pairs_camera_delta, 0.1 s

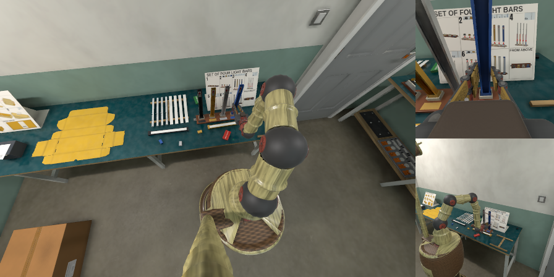R 218 -246 1066, -15 -75 65, 99 -13 7, 29. Base. Head -9 64. Camera 1723, 0 -43 -90

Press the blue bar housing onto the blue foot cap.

position x=+0 y=+0 z=+0 rotation rx=-0.1 ry=+0.0 rz=+0.0 grip=+11 | base forward=+0 left=+0 turn_left=+0.0
